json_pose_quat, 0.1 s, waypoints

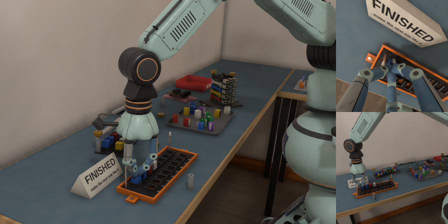R 343 465 50, 1 1 -100, 1 -100 -1, 0, tips 0 -8 147, 6 3 146, -6 3 146. Base. Camera -42 1105 465, 41 -85 -34, -89 -45 5
{"arm": {"position": [0.343, 0.465, 0.050], "rotation": [0.004, -1.000, -0.005, -0.003], "gripper": 0.000, "thumb": [0.000, -0.008, 0.147], "index": [0.006, 0.003, 0.146], "middle": [-0.006, 0.003, 0.146]}, "base": [0.000, 0.000, 0.000]}

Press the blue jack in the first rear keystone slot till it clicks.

{"arm": {"rotation": [0.002, -1.000, -0.005, -0.002], "thumb": [0.000, 0.004, 0.141], "index": [-0.009, -0.005, 0.138], "middle": [0.009, -0.005, 0.138]}}
